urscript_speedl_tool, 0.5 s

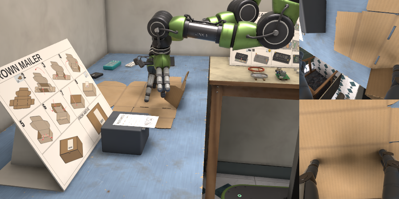R -4 439 1248, -18 98 3, 12 -1 99, 126, tips 0 -81 142, 12 77 145, -12 82 142. L 44 380 1038, 3 90 -44, 3 44 90, 126, tips 0 104 126, 12 -101 129, -12 -101 129. Base. Camera 1252, 0 35 94, 100 1 0

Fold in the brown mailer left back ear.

speedl(in_tool([0.000, 0.000, 0.000, 0.00, 0.00, 0.00]), a=5) # right
rq_move(0) # right
set_thumb([0.000, 0.000, 0.000]) # right
set_index([0.000, 0.000, 0.000]) # right
set_middle([0.000, 0.000, 0.000]) # right
speedl(in_tool([0.032, -0.052, -0.020, 0.06, -0.24, -0.64]), a=5) # left
rq_move(0) # left
set_thumb([0.000, -0.004, 0.004]) # left
set_index([0.000, 0.000, 0.000]) # left
set_middle([0.000, 0.000, 0.000]) # left
set_base([0.000, 0.000, 0.000])
